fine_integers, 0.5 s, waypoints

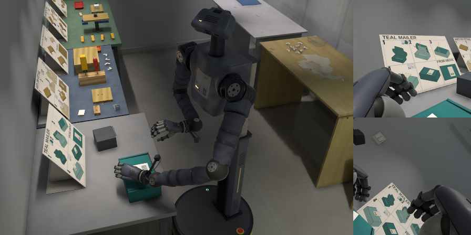R 333 -84 177, 80 -26 -53, 57 8 82, 40, tips 15 20 124, 21 74 126, 4 74 126, -13 75 122, -28 77 109. L 539 -21 103, 5 -78 -62, -79 35 -51, 36, tips 11 -23 124, 21 -74 125, 4 -74 125, -12 -75 122, -28 -76 109. Base. Camera 889 1215 1327, -37 -72 -59, -89 47 -1
33278,-8424,17673,16001,14988,5808,3988,1488,1951,12416,2120,7433,12565,389,7446,12555,-1279,7464,12186,-2768,7652,10915,53938,-2129,10284,11545,-22798,11405,3615,1104,-2293,12378,2086,-7399,12533,395,-7416,12504,-1230,-7461,12159,-2790,-7646,10933,0,0,0

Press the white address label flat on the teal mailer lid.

33365,-8425,17645,16009,14996,5801,4012,1501,1925,12418,2117,7439,12563,393,7453,12551,-1276,7470,12182,-2770,7669,10914,50139,-1443,10329,11657,-22723,11272,5549,967,-418,12448,2083,-7402,12531,398,-7419,12500,-1228,-7464,12156,-2785,-7661,10932,-8,-9,-6
